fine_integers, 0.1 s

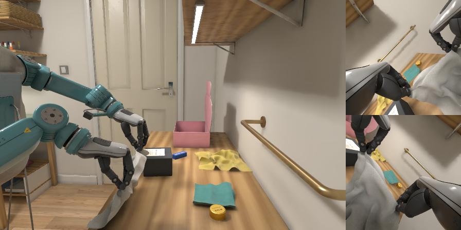R 553 -74 114, 25 5 -97, 95 20 25, 0, tips 16 36 124, 21 49 125, 5 43 124. L 555 110 145, 25 -5 -97, -94 21 -26, 0, tips 15 -38 125, 22 -50 126, 4 -46 125. Base. Camera 704 -545 378, -6 98 -19, 100 6 0
55309,-7400,11437,18720,22997,2974,0,1575,3637,12437,2122,4897,12503,451,4343,12367,55487,10989,14488,-18557,23045,-2932,0,1503,-3842,12469,2161,-5016,12555,359,-4558,12452,0,0,0

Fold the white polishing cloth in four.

56640,-7425,10044,18624,22887,3136,0,2067,7684,10234,1796,2308,10992,544,3303,11614,56919,10955,13096,-18491,22949,-3179,0,2073,-7882,10178,1832,-2307,11059,549,-3342,11671,27,0,0
